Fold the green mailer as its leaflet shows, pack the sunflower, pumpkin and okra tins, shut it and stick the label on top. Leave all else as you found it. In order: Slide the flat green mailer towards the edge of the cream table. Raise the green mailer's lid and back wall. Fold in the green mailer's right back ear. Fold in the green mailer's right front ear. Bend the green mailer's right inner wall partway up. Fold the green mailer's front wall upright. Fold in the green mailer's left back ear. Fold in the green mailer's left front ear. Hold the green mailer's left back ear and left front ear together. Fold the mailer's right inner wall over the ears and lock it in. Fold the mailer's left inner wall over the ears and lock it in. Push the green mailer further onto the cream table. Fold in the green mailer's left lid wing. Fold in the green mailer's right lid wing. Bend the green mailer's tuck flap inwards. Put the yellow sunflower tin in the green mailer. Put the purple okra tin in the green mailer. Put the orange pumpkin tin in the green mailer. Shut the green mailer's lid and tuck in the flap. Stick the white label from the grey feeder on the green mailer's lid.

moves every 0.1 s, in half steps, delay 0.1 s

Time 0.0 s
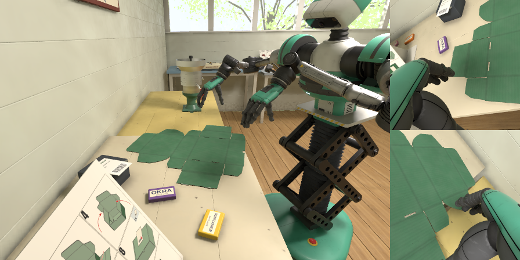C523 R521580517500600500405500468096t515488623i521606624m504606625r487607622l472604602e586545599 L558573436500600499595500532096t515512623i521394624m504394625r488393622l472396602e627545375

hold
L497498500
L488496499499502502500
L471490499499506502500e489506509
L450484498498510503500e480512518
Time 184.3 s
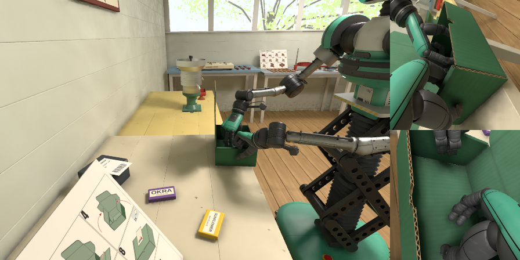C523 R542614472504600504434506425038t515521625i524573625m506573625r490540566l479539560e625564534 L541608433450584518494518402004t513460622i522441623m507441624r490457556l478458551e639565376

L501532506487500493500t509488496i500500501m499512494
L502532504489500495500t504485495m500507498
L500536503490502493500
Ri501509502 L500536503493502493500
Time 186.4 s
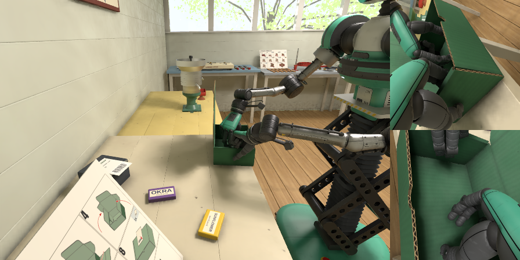C523 R541613473506600506431509428037t515521625i524573626m506572626r490540566l479539560e624563532 L538609434453588510490506401005t513460622i522440623m507440625r490457556l478458551e632564373

Ri500501500m500501500 B535544459
R496510502m500502500 Lt503487496 B539549454
Ri499503500 B541551451
Ri499504500 B541551451
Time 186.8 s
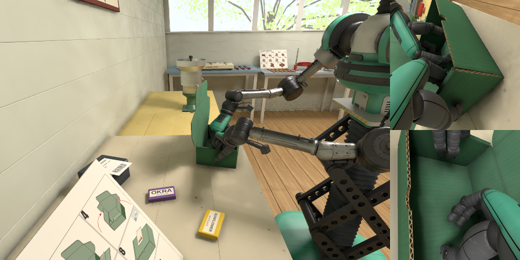C523 R527613470507600506423510437035t515521625i524571625m506571625r490540566l479539560e618563520 L519609433455588517477507403004t513460622i523440624m507440625r490457556l478458551e607564361

Rm500502500 B539549453
Ri500504501 B535545457
Ri500504501m501503501 B530539463
B524532470
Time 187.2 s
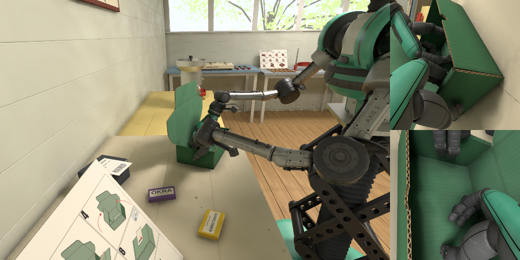C523 R512614470508600505415510448036t515521625i524571625m506572625r490540566l479539560e609563507 L499609434458588523464508407004t513459622i523440624m507440625r490457556l478458551e576563351

Ri500505501 B517523478
B509512488
Rm500503501
hold
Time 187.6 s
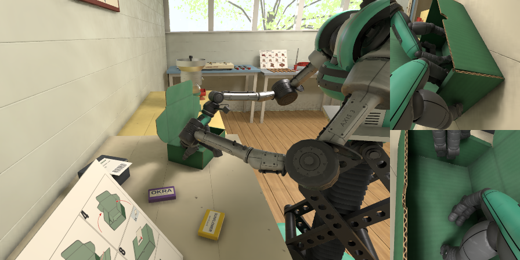C523 R506613470509600505413510452036t515521625i523572625m507572625r490540566l479539560e604563501 L491609435459588526459508409004t513459622i523440624m507440625r490457556l478458551e561563348

Ri500505502m499502501
Ri500503501
Ri500502501
Ri500502500m500499500
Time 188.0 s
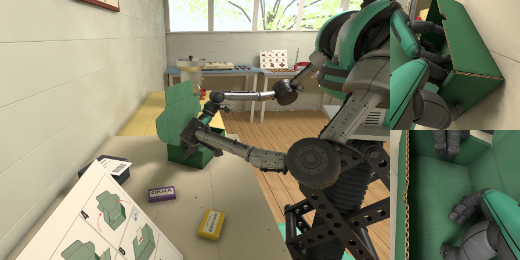C523 R507613471508600504413509452038t515521625i524574626m506574626r490540566l479539560e604563501 L492609435459588525460507409004t512460623i522441624m507440625r490457556l478458551e561563348

hold
Ri500502500
Rm500499500
hold
R499502502500500500500i500501501m500499500 L497502500500500500500t502490496i500501499m499509496
R499508502 L499500502500502500500t501496499i500501500m500503499
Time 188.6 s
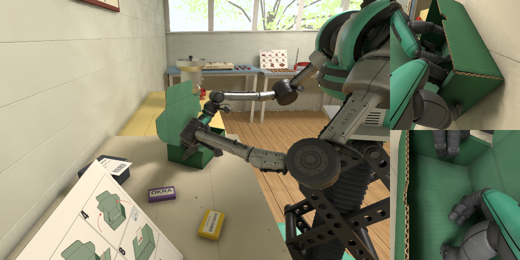C523 R507613471508600504413509452038t515521625i524573625m506574625r490540566l479539560e604563501 L492609435459588525460507409004t512460623i522441624m507440625r490457556l478458551e561563348

R499516502m500499500 L498500503t500501500i500499500m500499500
R500524503i500502500 L499498504498502499500t500501500
R503532502 L499498504498504499500t500501500i500498500m500498500
R504538505i501505500 L496498505t500501500i500497500m500498500
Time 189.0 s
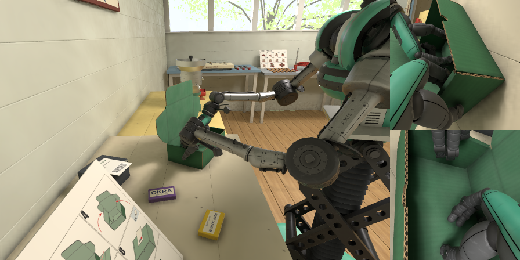C523 R506614470506600503412507452035t515521625i523569625m506571625r490540566l479539560e604564501 L492608436459588525458507409008t512463623i523440624m507439625r490457556l478458551e561563348

R507542507i501507502m500503501 L496498505501504498500t500507500i500493501m500494500r500501501l500501501
R510542507i501509503 L496498505501504498500t502516500i501487501m500489500r500500503
R510542507i501510503m500506502 L496494505498504496500t503523500i501482501m499485500r500501505l501502505
Ri501512503m501507503 L495472504491500489500t502521501i501480501m499483500r500504505l500501503
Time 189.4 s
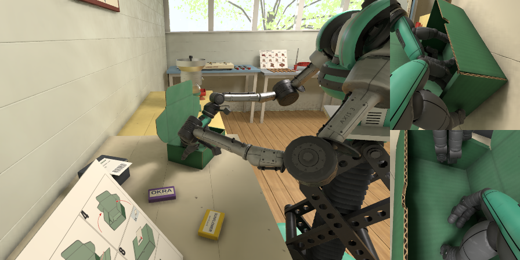C523 R505614470504600503412505452032t515521625i523567624m506569624r490540566l479539560e604564501 L492607436460588527456507411029t513474624i523429625m507430625r490457558l478459552e560563349

Ri501513503m501508503 L495444504487494481500t501514500m499487500r500502506l501501506
Ri501514503m501509503 L494432501486490475500t500507500i500494500r500500503
Ri501515503 L494436498486488475500i500500499r500499503l501501504
Ri501516503m501510503 L489454495491482479500i500502500r500500502
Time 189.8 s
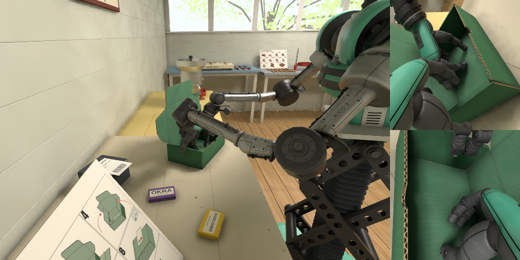C523 R505614470504600502412505452032t515521625i523567624m506569624r490540566l479539560e604564501 L493596436472594517461505408062t515491624i524413625m506415625r490459564l479460558e554559351

Ri501517504m501510504 L484472491498474482500i500501500
Ri501518504m501511504 L482486487503468485500
Ri501519504m501511504 L482490484507464487500
Ri501520502m501511503 L483492485507464487500
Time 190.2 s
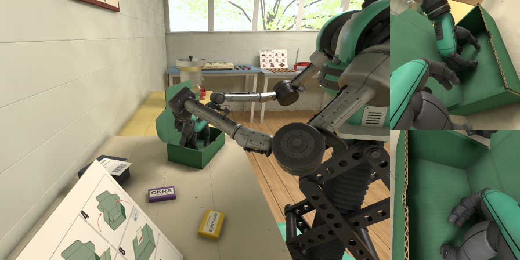C523 R505614470504600502412505452034t515521625i523568625m506571625r490540566l479539560e604564501 L491589433481597512480508402062t515492624i524415625m506415625r490459566l479461560e552556350

Ri501521502 L481492486505464489500
Ri501522501 L481492486505464489500
L479492485505462489500
Ri501523501m500510503 L480494483507464487500
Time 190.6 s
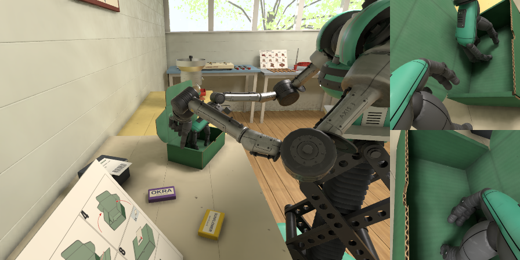C523 R506614470504600502412504452035t515521625i523569625m507572625r490540566l479539560e605564501 L489587430485598512508513401062t515492624i524415625m506415625r490459566l479461560e555558347

Ri501523501m500510503 L479492485507464487500
Ri502524501 L481492486504464488500
Ri502525501 L481492486505464489500
L481494486505464489500
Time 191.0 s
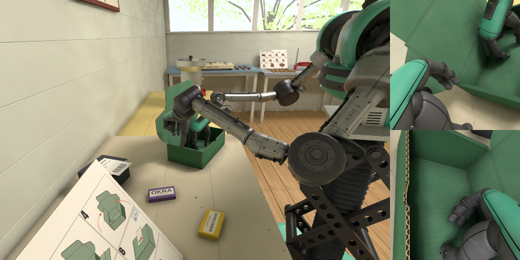C523 R506614470504600502412505452035t515521625i523569625m506573625r490540566l479539560e605564501 L486584426490599513535515408062t515492624i524415625m506415625r490459566l479461560e557559344

Ri502526501 L479496488505464489500
L479496492505464489500
Ri502527500 L479498495506464492500
L478498496506462492500
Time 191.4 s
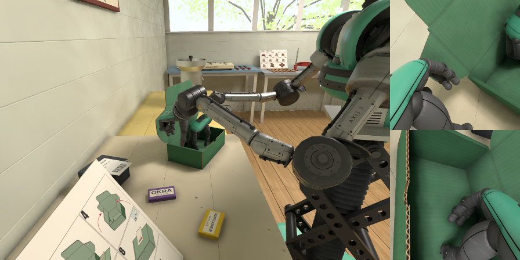C523 R506614470504600502412505452036t515521625i523569625m506573625r490540566l479539560e605564501 L484582424493599515559516421062t515492624i524415625m506415625r490459566l479461560e559560343

Ri502528500 L477500498506462492500
Ri502527500 L477500501505464494500
L476502502504464495500
L476502505505462496500
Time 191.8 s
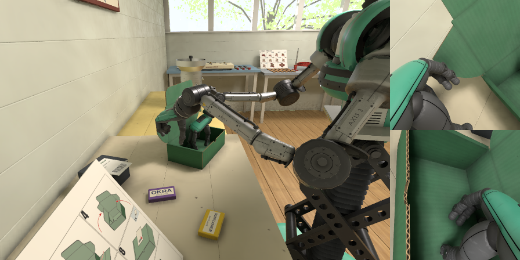C523 R506614470504600502412504452039t515521625i524575625m506573625r490540566l479539560e605564501 L481581423493598518579516441062t515492624i524415625m506415625r490459566l479461560e561562345

Ri502521500 L476502510505462496500
Ri502518500m500508503 L475504511504462498500
Ri501515501 L475506514504462498500
Ri501509501 L475508517506462499500
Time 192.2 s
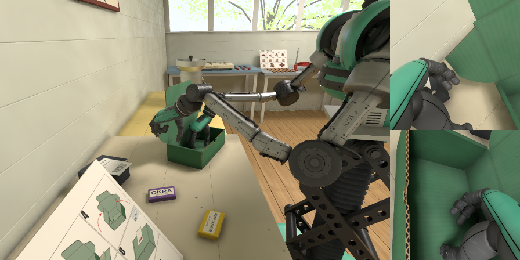C523 R505614470503600502412503452044t515521625i525584625m506574625r490540566l479539560e605564501 L477580425489598519592517466062t515492624i524415625m506415625r490459566l479461560e562565351

Ri500507501m500507503 L474508518504462501500
Ri500505501m500506503 L474508518503462500500
Ri500502501m500506502 L475506517504462498500
Ri500500501m500506502 L475506517506462499500
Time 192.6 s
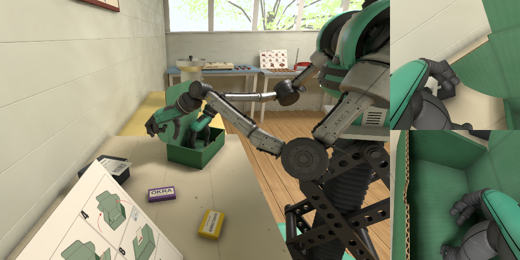C523 R505614470502600501412503452043t515521625i525583627m506574626r490540566l479539560e605564501 L473581428484597519598517494062t515492624i524415625m506415625r490459566l479461560e562567360

Ri500499501 L475508517504466501500
Ri500498500m500506501 L482506512500478500500
Ri499496500
Ri499495500
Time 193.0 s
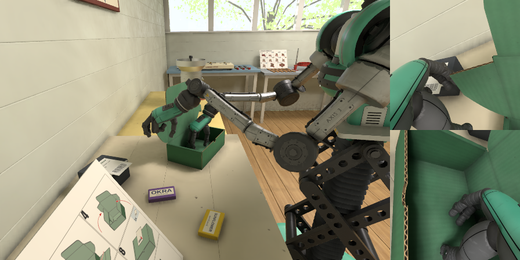C523 R505614470502600501412502452042t515521625i525581626m506574626r490540566l479539560e605564501 L469581430480596518597518514062t515492624i524415625m506415625r490459566l479461560e561567369

Ri499493500m501505502
Ri499492500m501505502
Ri499491499m501504501
Ri499489499 L495506504
Ri498488499 L496506505
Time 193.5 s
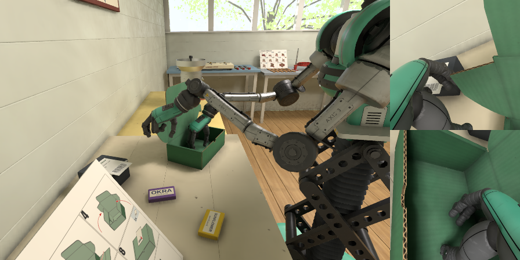C523 R504614470502600501412502452041t515521625i525580626m506573626r490540566l479539560e605564501 L469581430480596518597518514062t515492624i524415625m506415625r490459566l479461560e561567370

Ri498487499
Ri498486499
Ri498485499
Ri498484499
Ri498483499 L502502514500498500500e496498499
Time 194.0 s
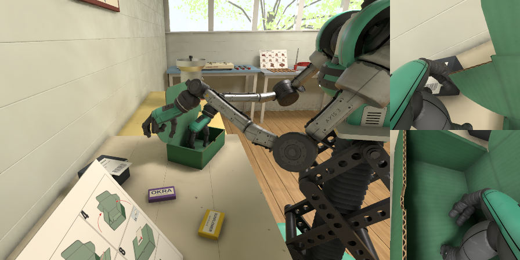C523 R504614469502600501412503452040t515521625i524578625m506573625r490540566l479539560e604564500 L469581430480596518597518514062t515492624i524415625m506415625r490459566l479461560e561567370

Ri498482498 L513502534500494500500e489492505
Ri498482498 L524502535500494500500e498498506
R518546513i498481498 L534504515500494500500e512508497
Ri498480497 L541510495501494498500
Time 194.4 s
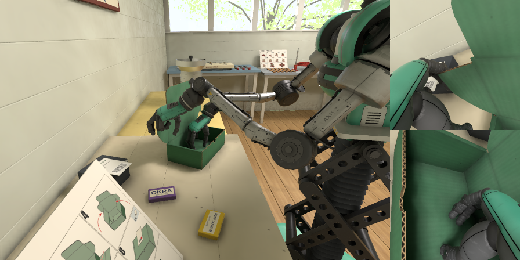C523 R504614469502600501412502452040t515521625i524577626m507574626r490540566l479539560e604564500 L473581435479596517597518517062t515492624i524414625m506415625r490459566l479461560e560567370

Rm500503501 L541510488
Ri498479496 L546512491498496499500
L548514498498494499500
Ri498479496m500502501 L551514508493500500500
